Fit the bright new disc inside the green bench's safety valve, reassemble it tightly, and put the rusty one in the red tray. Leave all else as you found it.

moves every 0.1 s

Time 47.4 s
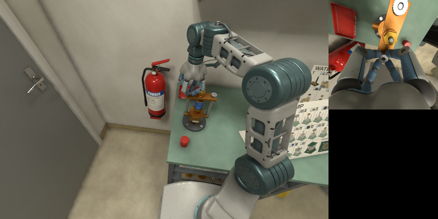C552 R531621375500600500444500417021t500480656i521500657m500520657r481500657e562554310

R501498500500479500500i479498489r520498489
R500496500i479498489r520498489
Ri479498489r520498489
Rt500507497i485498493m500487494r514498493
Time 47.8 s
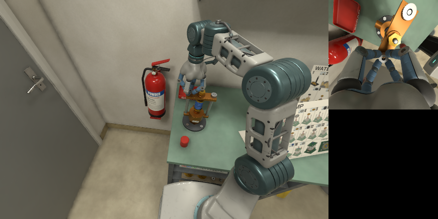C552 R531620375500600500455500411021t500480656i521500657m500520657r481500657e562554310

Ri485498493r514498493
Ri485498493r514498493
R500499500i485498493r514498493
R500494499i485497493r514497493
R500490498i485497493r514497493
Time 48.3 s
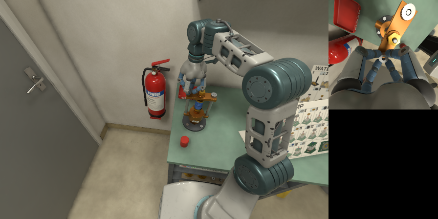C552 R531619375500600500455500411021t500480656i521500657m500520657r481500657e562554309

R501490492t500508496i485497493r514497493
R501494483500501499500i485497493r514497493
R502503470500511500500i485497492r514497493
R502513460500522500500i484497493r514497493
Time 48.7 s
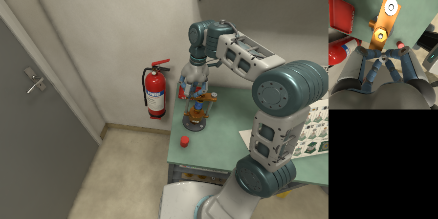C552 R532618366500600500445500416021t500480656i521500657m500520657r481500657e564551303

R506522457500532500500i483497492m501486493r515497492
R508530460500538500500t500510496i481497491m501484492r517497491
R511538468499542500500t500511495i479497490m501482491r519497490
R515543476499544500500i479497488m501481490r520497489
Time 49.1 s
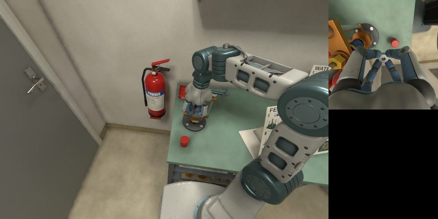C552 R536633350501600500408501460021t500480656i521500657m500520657r481500657e570548291

R517547484499545501500i479497488m501481490r520497489
R518547488500546501500i479497488m501481490r520497489e505505500
R520547489500546500500t500512494i479497489m501481490r520497489e503506503
R522546488500545500500i479497489m501481490r520497489e500507503
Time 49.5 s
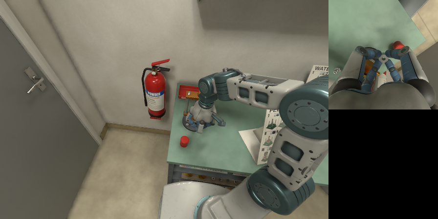C552 R544653345500600500404500527021t500480656i521500657m500520657r481500657e572550290

R522545486500543500500i479497489m501481490r520497489
R521542483500540500500i479497489m501481490r520497489
R518536484500533500500i479497489m501481490r520497489
R513531487500524500500i479497489m501481490r520497489
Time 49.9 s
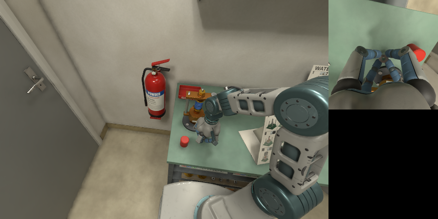C552 R552671338500600500431501573021t500481656i521500657m500520657r481500657e572553293

R508524492500516500500i479497489m501481490r520497489
R504518496500509500500i479497489m501481490r520497489
R501513499i479497489m501481490r520497489
R500510499i479497489m501481490r520497489
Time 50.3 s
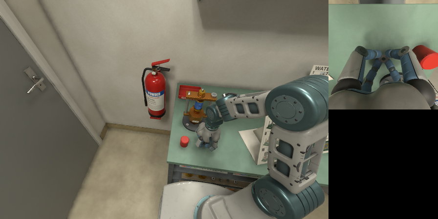C552 R553678336500600500440501580021t500481656i521500657m500520657r481500657e571555297

R500505499i479497489m501481490r520497489
Ri479497489m501481490r520497489
R500501500i479496489m501481490r520497489
Ri479496489m501481490r520496489
Rt500509496i484497492m501486493r515497492
Rt500503499i495499498m500495498r505499498
R500500500t500499500i501500500m500501500r499500500
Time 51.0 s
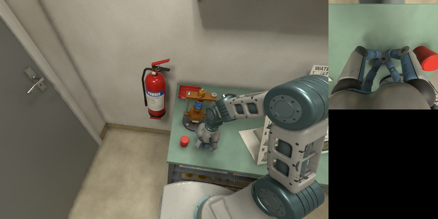C552 R553679336500600500440500580021t500480656i521500657m500520657r481500657e571555298

Rt500497500i503500500m500503500r497500500
Rt500495500i505500500m500505500r495500500
Rt500493500i507500500m500507500r492500500
Rt500495500i507500500m500507500
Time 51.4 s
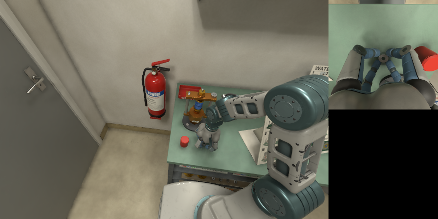C552 R553679336500600500440500580031t500474657i525500657m500525657r476500657e571555298

R500499501500501500500t500497501i506500501m500507501r494500501
R500494501500502500500
R500487500500505500500i500500501m500500501r499500500
R500479500500514500500i498500500m500498500
